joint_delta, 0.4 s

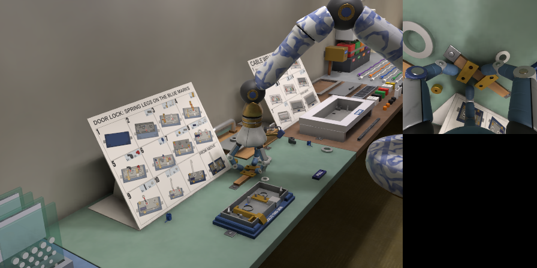R joints -12 49 5 91 -6 40 -71, 553 139 830, 0 0 -100, -2 100 0, 46, tips 0 -31 132, 27 15 133, -27 15 133. Torso joints 549. Base. Camera 143 1299 1426, 42 -83 -36, -90 -44 -2

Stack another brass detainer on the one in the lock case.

R500500500500500500500489t500504500i494496500m504497500
